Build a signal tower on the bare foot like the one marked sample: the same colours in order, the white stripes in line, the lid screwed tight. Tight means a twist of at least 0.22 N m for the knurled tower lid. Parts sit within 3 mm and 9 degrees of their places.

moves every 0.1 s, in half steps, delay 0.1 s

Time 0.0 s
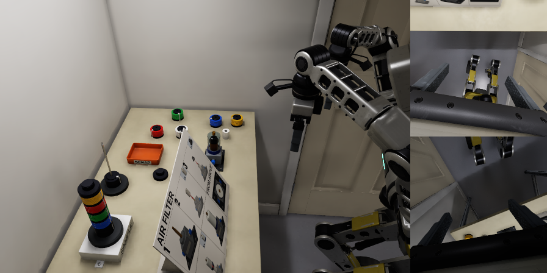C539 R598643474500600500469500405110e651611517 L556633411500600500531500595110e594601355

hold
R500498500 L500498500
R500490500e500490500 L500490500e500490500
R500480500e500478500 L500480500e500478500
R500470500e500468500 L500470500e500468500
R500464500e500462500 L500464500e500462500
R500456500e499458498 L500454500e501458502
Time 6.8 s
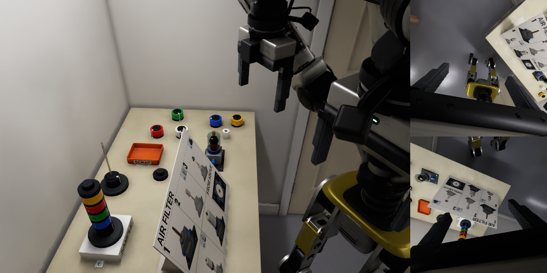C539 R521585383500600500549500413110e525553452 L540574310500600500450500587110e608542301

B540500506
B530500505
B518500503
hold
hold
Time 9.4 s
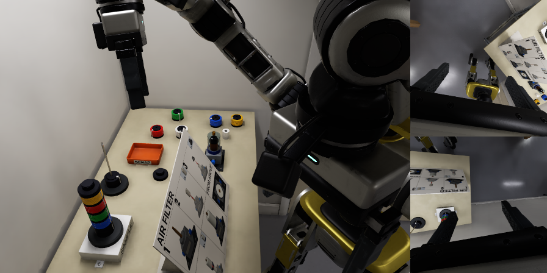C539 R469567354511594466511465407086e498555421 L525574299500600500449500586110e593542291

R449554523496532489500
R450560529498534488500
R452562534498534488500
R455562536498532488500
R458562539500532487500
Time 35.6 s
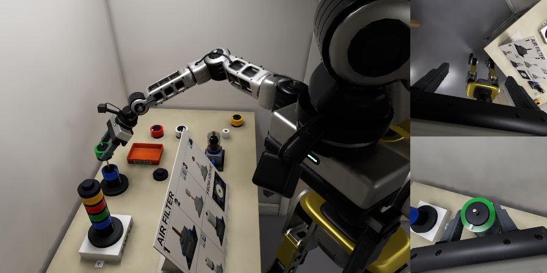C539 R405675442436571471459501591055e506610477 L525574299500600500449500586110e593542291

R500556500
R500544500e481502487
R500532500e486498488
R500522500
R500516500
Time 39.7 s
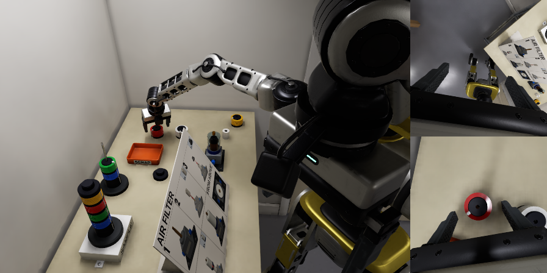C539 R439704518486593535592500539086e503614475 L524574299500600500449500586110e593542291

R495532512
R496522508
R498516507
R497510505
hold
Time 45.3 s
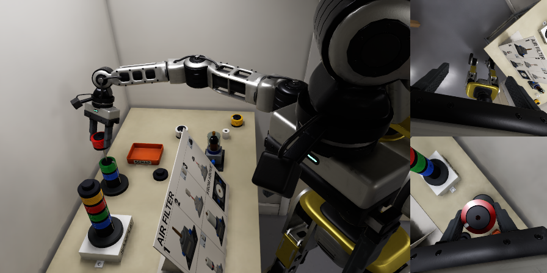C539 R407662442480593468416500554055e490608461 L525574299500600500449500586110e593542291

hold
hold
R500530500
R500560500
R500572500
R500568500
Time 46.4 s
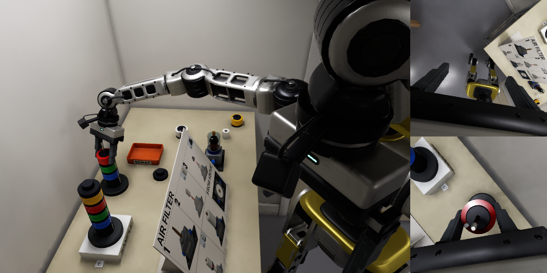C539 R407680442480593468416500554055e488615458 L525574299500600500449500586110e593542291

R500504500
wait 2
R500502500500500500531
R501500504
R511490515
R522476531
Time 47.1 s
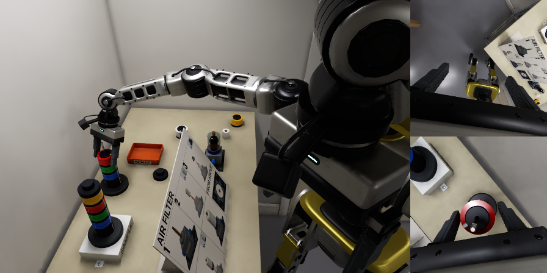C539 R407681442479593469416500554086e489615458 L525574299500600500449500586110e593542291

R532464546500502500500
R539462557500506500500
R544470559499516498500
R548480558499526498500
R551492555500540500500
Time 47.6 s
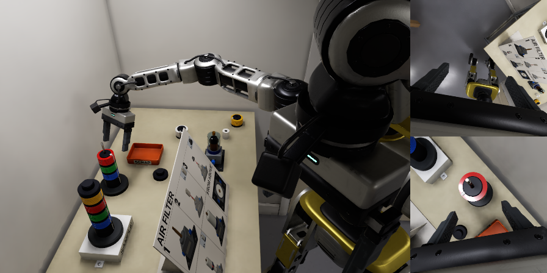C539 R416673455478593470420500559086e499610471 L525574299500600500449500586110e593542291

R558502555500552500500e581494556
R561510554500560500500e583500549 Le499504503
R561514554500566500500e581500541
R563518551498568501500
R566518554497568499500
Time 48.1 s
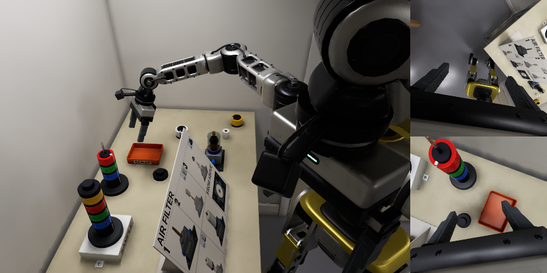C539 R430673468467593483452499588086e521609486 L525574299500600500449500586110e592542291

R566516554499570498500
R566516554500570500500e555488514
R566516554500568500500e552492511
R566516554500568500500e544490507
R568518554499568498500e537492505
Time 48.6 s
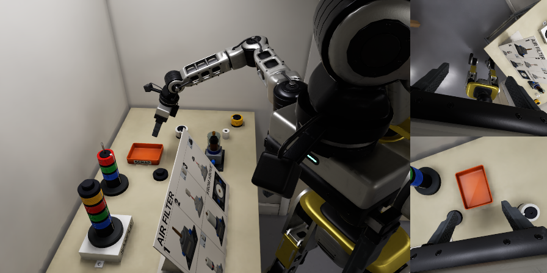C539 R449678485463593508522500598086e538606491 L525574299500600500449500586110e593542291

R570518553499568498500e535492503
R570518553500570500500e532492502
R572516554500570500500e534496502
R572516553500568500500e530500501
R571516551500568500500e525500500
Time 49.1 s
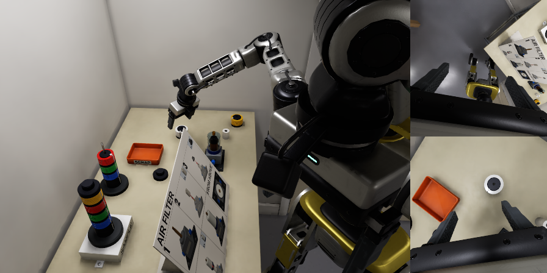C539 R469683500476593529577500564086e548604492 L525574299500600500449500586110e593542291

R573518550500568500500e521498500
R573516550500568500500e521500500
R573516550500568500500e515506500
R572516548499568498500e513510500
R574516546499568498500e513512500
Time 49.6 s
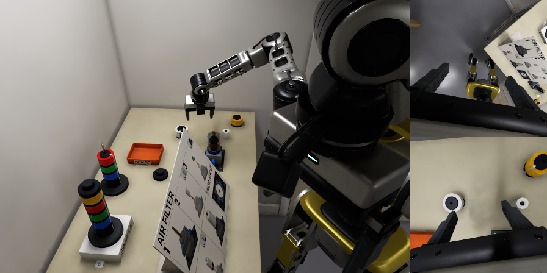C539 R488687514498593537600501504086e554604492 L525574299500600500449500586110e593543291

R574518546500568500500
R574518546500568500500
R571516544500568500500
R571516544500568500500e509520501
R569514543500564500500e508522499
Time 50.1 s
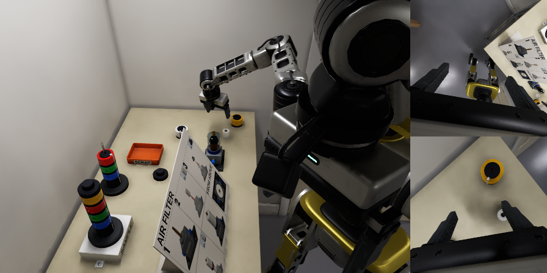C539 R509692527521593530582500442086e557606491 L525574299500600500449500586110e593542291

R558512536500556500500e504516499
R544510526502542499500e500514500
R523506514502522499500
hold
hold
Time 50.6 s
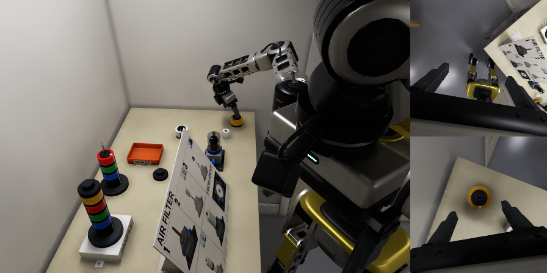C539 R522695535532593518548500412086e559611491 L525574299500600500449500586110e593542291

R500500500499500498500
hold
hold
R509522503
R521544508
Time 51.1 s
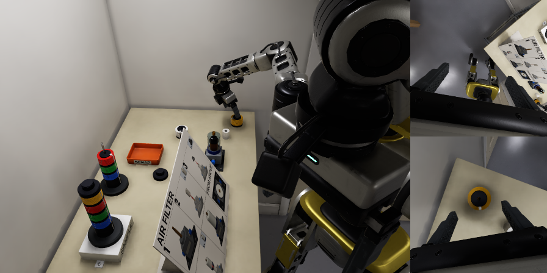C539 R522695535533593518548500412086e558611491 L525574299500600500449500586110e593542291

R522550510
R520546508
R514538506
R512530505
R508522504e503520497
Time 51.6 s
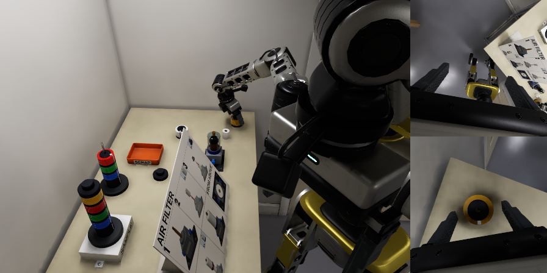C539 R528707537533593518548500412086e557617491 L525574299500600500449500586110e593542291

R506516504e503516497
R505510503
hold
hold
R500500500501500502460
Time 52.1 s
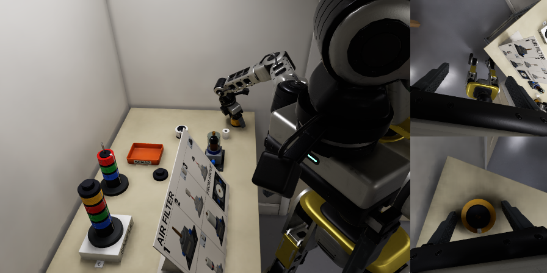C539 R529711538533593518548500412086e557620491 L525574299500600500449500586110e593542291

R500500500500500500460
R500500500500500500460
R498500501500500500460
R500500500500500500490
R500500500500500500490
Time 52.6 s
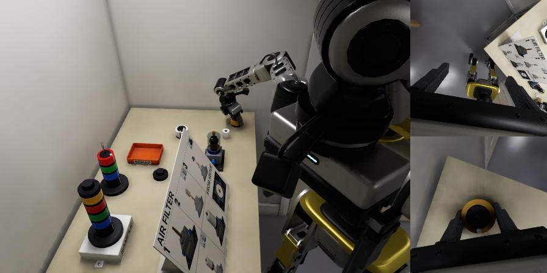C539 R529711538533593518548500412055e558620491 L525574299500600500449500586110e593542291

R500500500500500500490
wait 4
R497480497500498500500
R491460492500494500500
R478448484500484500500
R459444471500474500500
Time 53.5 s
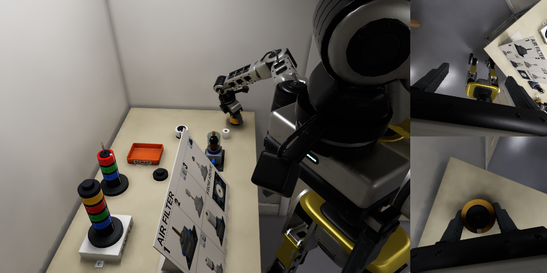C539 R528707537532593519550500413055e559616491 L525574299500600500449500586110e593542291

R438450457500462500500e501464502
R423460445499452498500e494476502
R416466441499446498500
R413468440498446501500
R413466440498446501500
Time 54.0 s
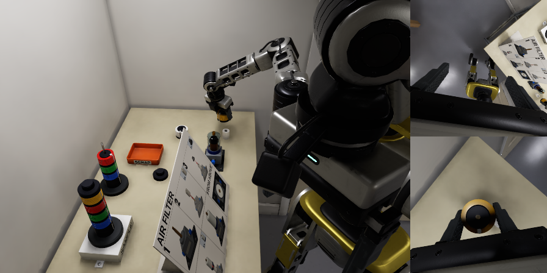C539 R511694525523593530579500439055e558607491 L525574299500600500449500586110e593542291

R413466438500446500500e471490501
R415466437500446500500e471498501
R413466438500446500500e471500501
R413466438500446500500
R412466436500446500500
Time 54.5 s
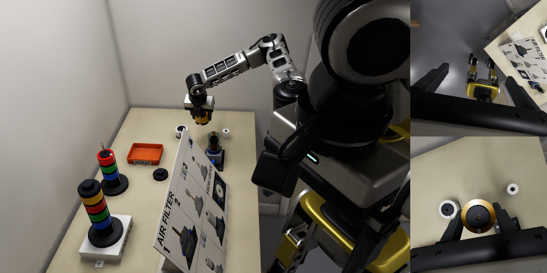C539 R487685508505593537599500486055e550605492 L525574299500600500449500586110e593542291

R412466436500446500500
R412466436498446501500e459508496
R413466433498444501500e458512495
R413466433501446502500
R413466433501446502500
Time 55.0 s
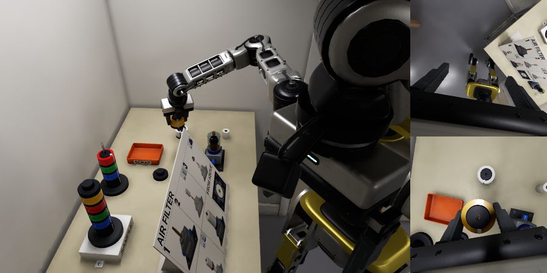C539 R463675490486593534593500538055e537605491 L525574299500600500449500586110e593542291

R413466433500446500500
R413466433500446500500
R415466433500446500500
R415466433500444500500
R415466431499444503500
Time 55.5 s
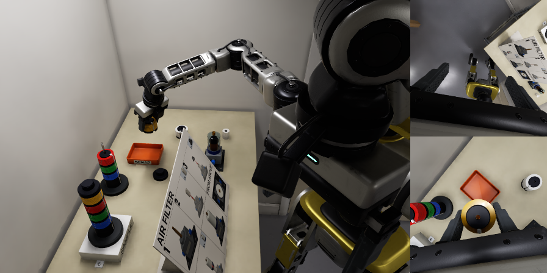C539 R439666471471593523562499579055e521607486 L525574299500600500449500586110e593542291

R415464431499446503500
R420466433500448500500
R431472442500454500500
R448478456501464502500
R472486478501480502500
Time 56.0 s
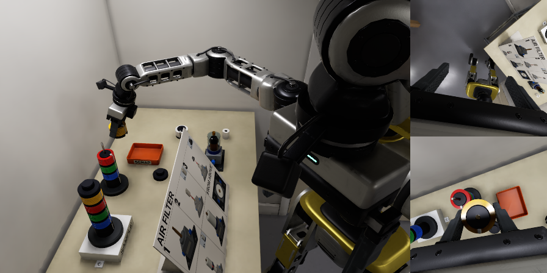C539 R417657453464593506516500599055e504609476 L525574299500600500449500586110e593542291

hold
R500500500
hold
hold
hold
R482500483
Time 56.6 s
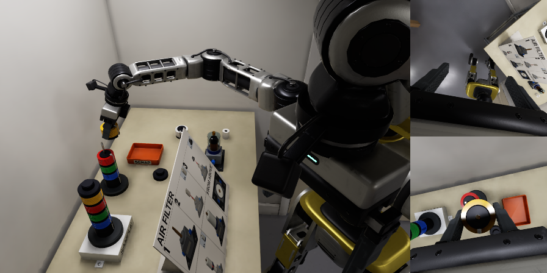C539 R413656450463593503508500600055e501609473 L525574299500600500449500586110e593542291

R462502468e462496468
R464506467
R477506480
R489512491
R497516497
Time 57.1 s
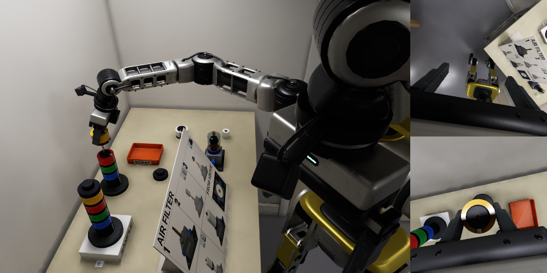C539 R406657443463593503508500600055e495609467 L525574299500600500449500586110e593542291

R500518500
R500516500
R500514500
R500514500
hold
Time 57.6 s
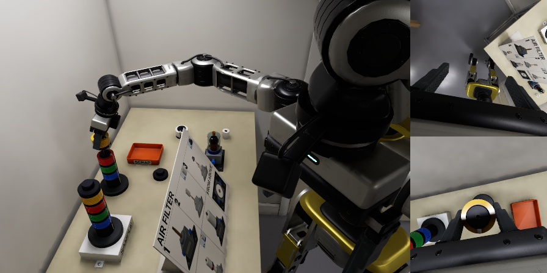C539 R406661443463593503508500600055e495610467 L525574299500600500449500586110e593542291

hold
hold
hold
R500526500
R500548500
R500544500
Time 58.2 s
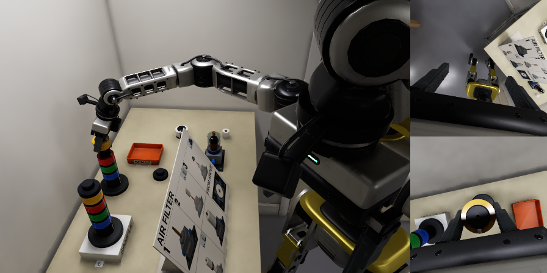C539 R406666443463593503508500600055e494611466 L525574299500600500449500586110e593542291

R500526500
R502516499
R500510500
R500506500
R500504500
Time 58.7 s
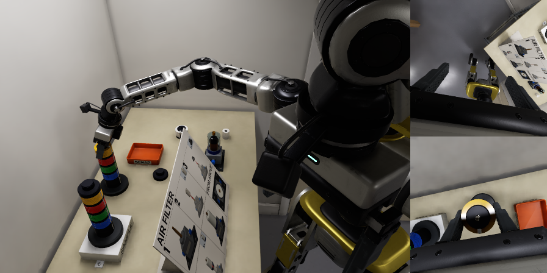C539 R406672443463593503508500600055e494612466 L525574299500600500449500586110e593542291

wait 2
R500502500500500500531
R502500499
R518490498
R537476497
R552466498500498500500
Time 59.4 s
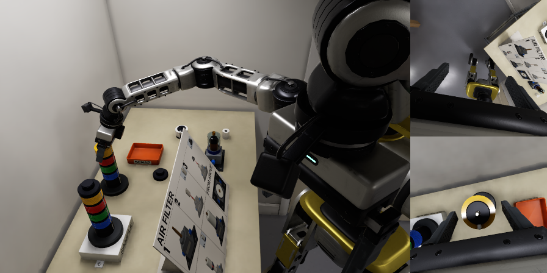C539 R409670443463593503508500600086e495612467 L524574299500600500449500586110e593542291

R562466497499496498500
R563478499501488496500
R558494502500476494495
R551514509501464489500
R546532512501454485493
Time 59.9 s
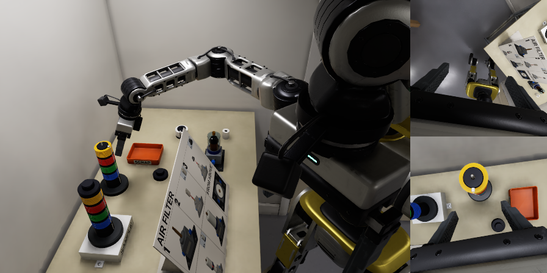C539 R425665443465594498494500600081e506609477 L525574299500600500449500586110e593542291

R543546516503444484500
R540552519505440484495
R540556521507438483500
R541558523508436485496
R539558523510436486500
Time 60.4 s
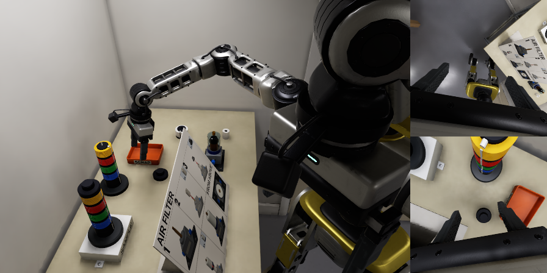C539 R436678448484598489443500582068e510608480 L525574299500600500449500586110e593542291

R540556525513436487496
R539556523513436489500
R535554524514440491500
R530544522513448494500
R523534518510460497500
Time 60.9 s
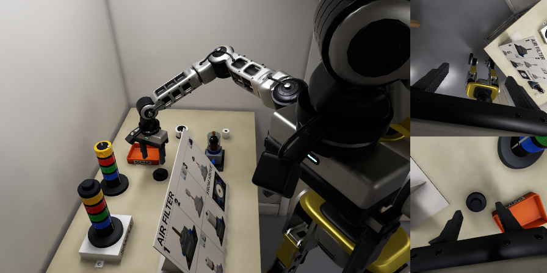C539 R446692454498600495409500542064e509609479 L525574299500600500449500586110e593542291

R514518510506478498500
R505506503502492499497
hold
hold
hold
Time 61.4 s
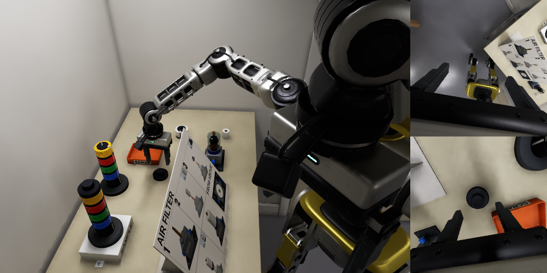C539 R449697456500600500403500523064e509610479 L525574299500600500449500586110e593542291

hold
hold
hold
R499518498
R501536496
R501542496
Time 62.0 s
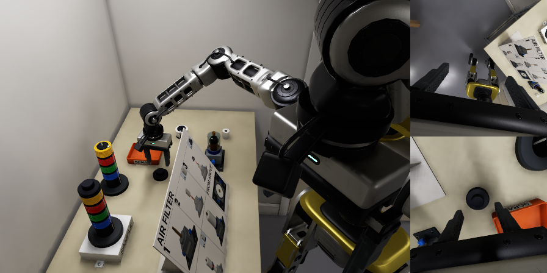C539 R449700456500600500403500523061e509610479 L525574299500600500449500586110e593542291

R501536496
R502530499
R500526500
R500520500
R499512498
